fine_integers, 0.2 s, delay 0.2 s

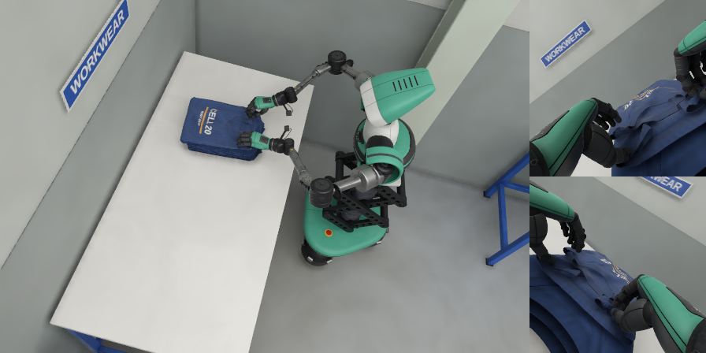R 641 -110 905, 43 16 -89, 85 25 46, 0, tips 15 43 123, 19 58 126, 4 57 125, -13 52 122, -27 53 109. L 650 57 917, 63 -14 -77, -77 4 -64, 45, tips 15 -17 125, 21 -77 126, 4 -77 126, -12 -78 121, -28 -80 110. Base. Camera 617 1297 2623, -4 -53 -85, -99 -12 12
64060,-10997,90513,16861,22650,5807,0,1544,4257,12268,1936,5760,12573,352,5675,12486,-1265,5188,12194,-2715,5318,10939,65031,5692,91713,-17767,19455,-7867,4488,1505,-1713,12470,2095,-7680,12571,390,-7721,12565,-1247,-7750,12144,-2759,-7962,10950,0,0,0

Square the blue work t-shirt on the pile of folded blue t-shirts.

64086,-10895,90411,17065,22741,5673,0,1897,6757,10965,1958,3958,11841,497,4853,12103,-1205,5082,12193,-2704,5316,10940,65050,5704,91695,-17765,19450,-7869,4537,1507,-1700,12476,2092,-7684,12569,393,-7725,12562,-1244,-7766,12147,-2752,-7979,10949,0,-1,0
